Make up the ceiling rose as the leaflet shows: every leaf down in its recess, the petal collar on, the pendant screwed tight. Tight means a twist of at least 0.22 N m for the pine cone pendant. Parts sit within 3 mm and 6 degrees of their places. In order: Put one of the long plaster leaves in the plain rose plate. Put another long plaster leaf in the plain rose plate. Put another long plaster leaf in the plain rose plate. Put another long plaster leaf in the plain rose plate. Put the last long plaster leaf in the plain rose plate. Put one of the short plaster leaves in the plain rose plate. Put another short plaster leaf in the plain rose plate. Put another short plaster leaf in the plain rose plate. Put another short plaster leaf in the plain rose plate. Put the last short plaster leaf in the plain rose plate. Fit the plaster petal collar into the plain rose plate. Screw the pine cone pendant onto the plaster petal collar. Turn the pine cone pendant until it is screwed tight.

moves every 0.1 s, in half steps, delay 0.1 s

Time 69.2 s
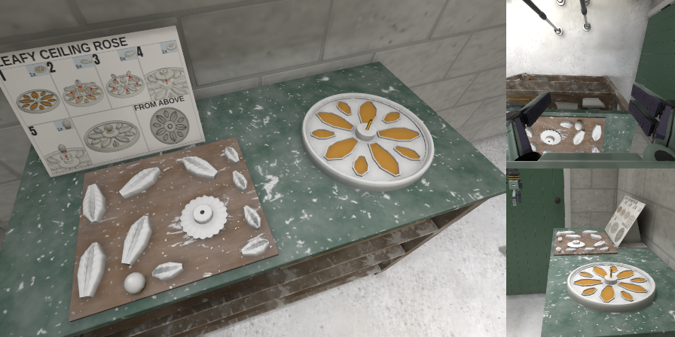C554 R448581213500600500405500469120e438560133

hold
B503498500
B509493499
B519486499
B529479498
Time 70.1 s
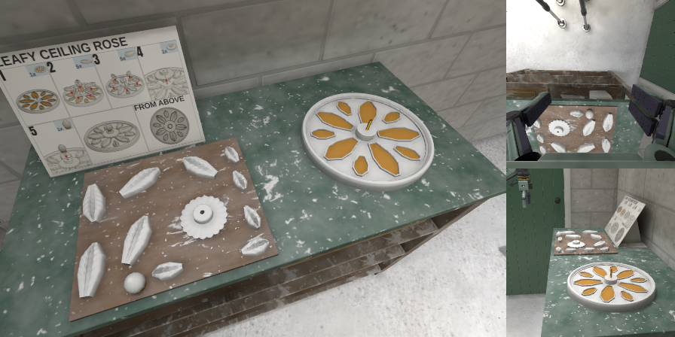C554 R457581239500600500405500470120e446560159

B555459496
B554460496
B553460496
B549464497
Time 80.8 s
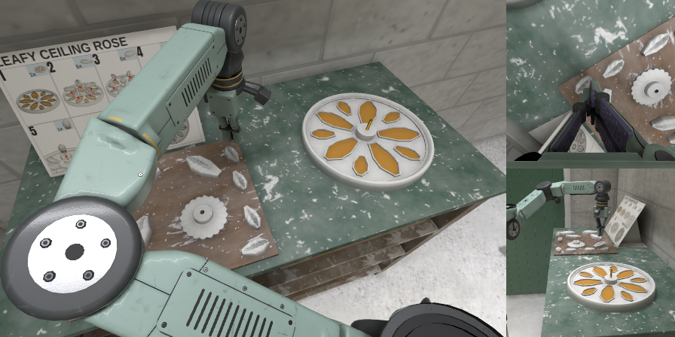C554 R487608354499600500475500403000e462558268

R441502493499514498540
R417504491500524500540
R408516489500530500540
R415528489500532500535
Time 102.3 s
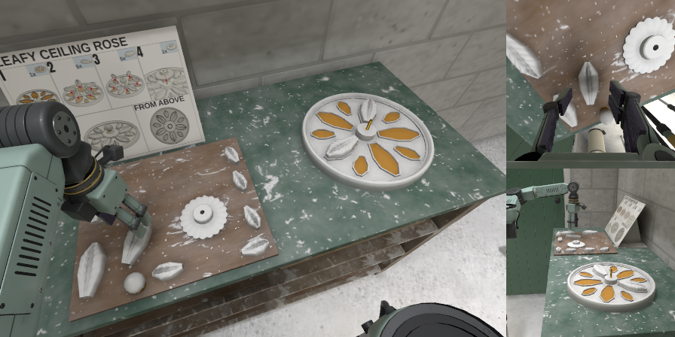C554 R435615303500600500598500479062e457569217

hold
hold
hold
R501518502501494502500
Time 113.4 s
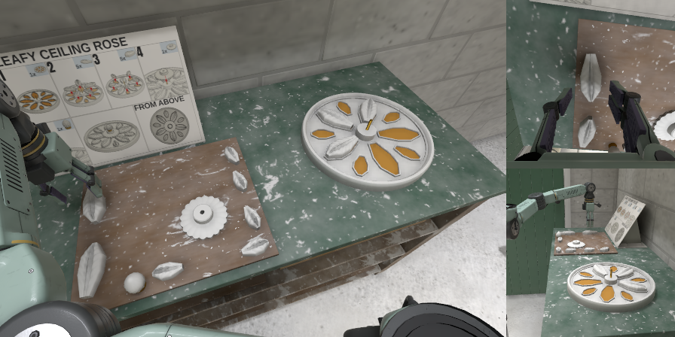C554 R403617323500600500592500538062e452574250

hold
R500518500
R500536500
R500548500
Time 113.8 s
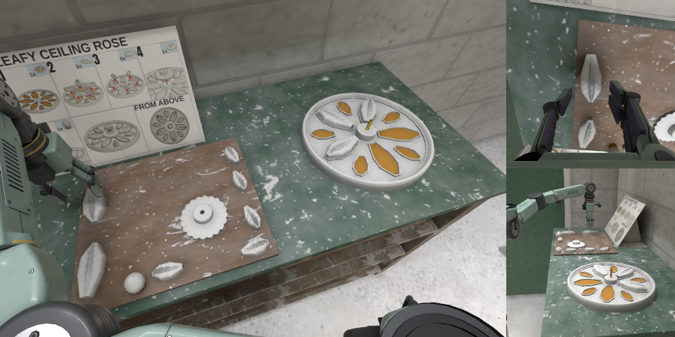C554 R403618323500600500592500538062e452575250

R500548500
R501540502
R500528500
R500514500
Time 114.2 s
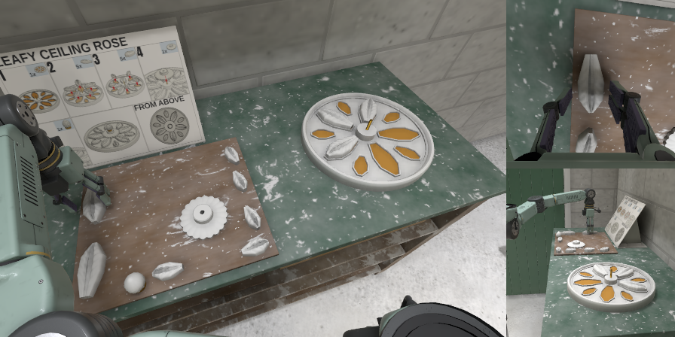C554 R403628323500600500592500538062e451580248

hold
hold
R500500500500500500460
R500500500500500500460
R500500500500500500460
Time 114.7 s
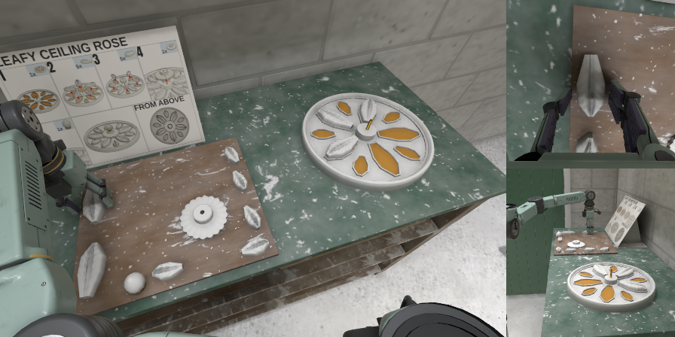C554 R403629323500600500592500538062e451580248

R500500500500500500460
R500500500500500500460
R500500500500500500460
R500500500500500500490
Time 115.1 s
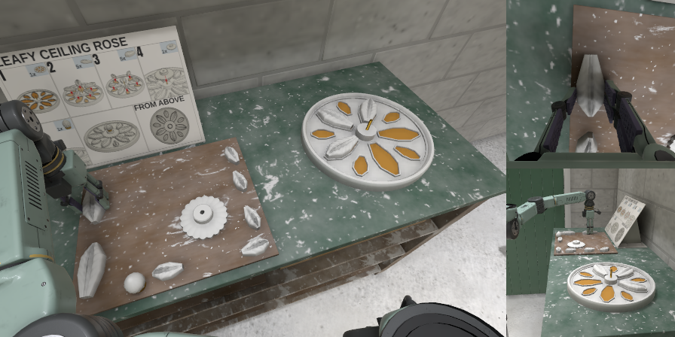C554 R403629323500600500592500538046e451580248

R500500500500500500490
R500496500500500500490
R500478500
R503454501
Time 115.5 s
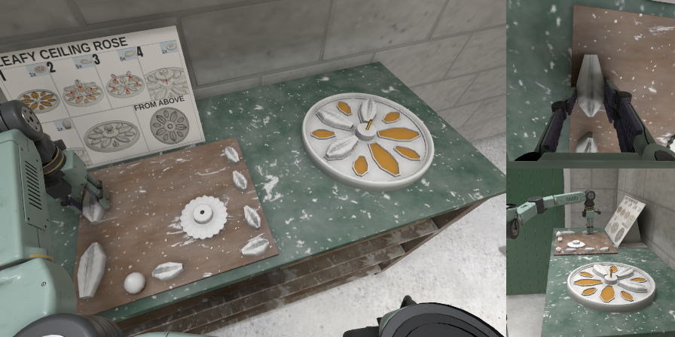C554 R403629323500600500592500538045e451580248

R516426503
R533412506
R562420510e507468489
R586446513
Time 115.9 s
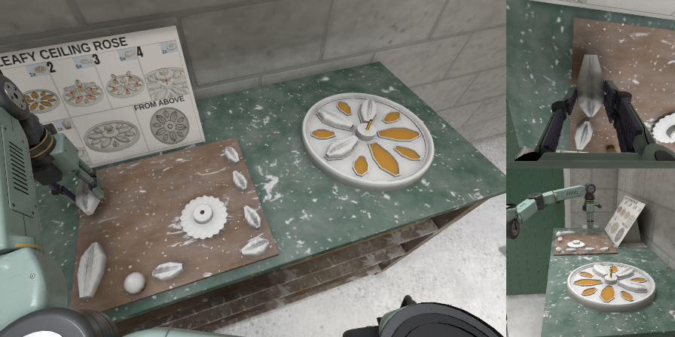C554 R407613324499600500592501538045e453572247

R602472516499502498500e507474475
R606488517e511464474
R610498517499502498500e509472481
R610502516499502498500
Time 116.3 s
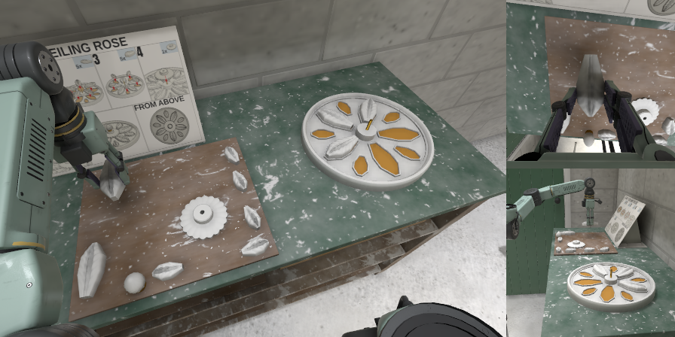C554 R429608327499600500593501537045e454566242

R610502517
R610500517499502498500
R613500519
R613500519501502497500
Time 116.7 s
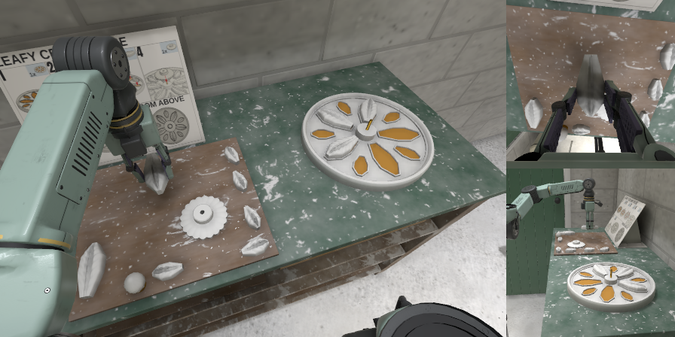C554 R451608331499600500593501536045e455564242

R613502519501502497500
R610500517499502498500e500504532
R610500517499502498500
R609500518499502498500
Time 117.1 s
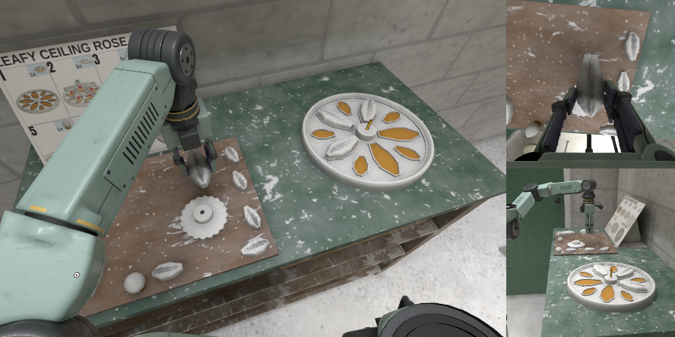C554 R475608334499600500594501535045e456563248

R610500517499502498500
R611500519
R610500517499504498500
R609500518e517488562
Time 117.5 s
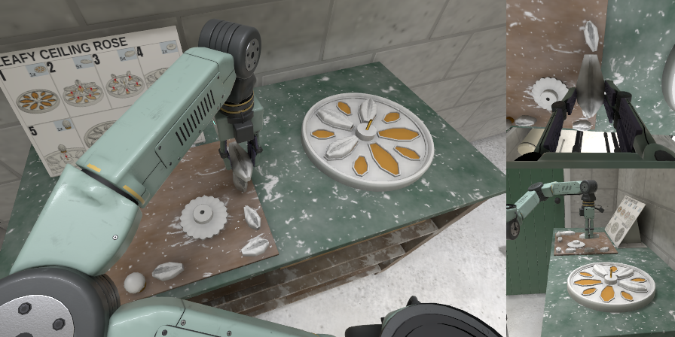C554 R498608338499600500594501534045e459558259

R612500517e519498572
R610500517502502499500e522502575
R609500518e525516584
R609500518e532514586
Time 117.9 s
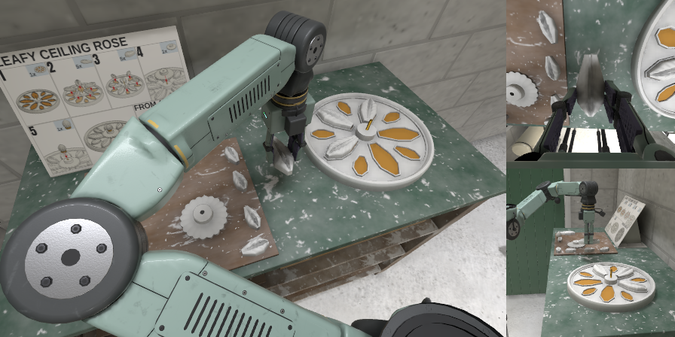C554 R518608341499600500595501532045e463558271

R609500518499502498500
R610500517
R610498517500504500500e555508587
R610498517e559516588
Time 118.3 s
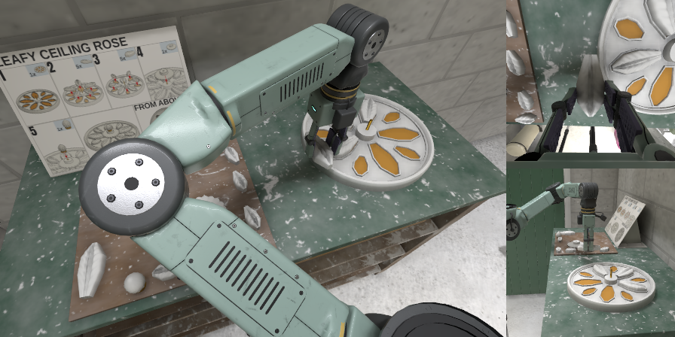C554 R543608345499600500595501531045e474558293

R610500517e565506578
R610502517501502497500
R608506516
R606516517502502499500
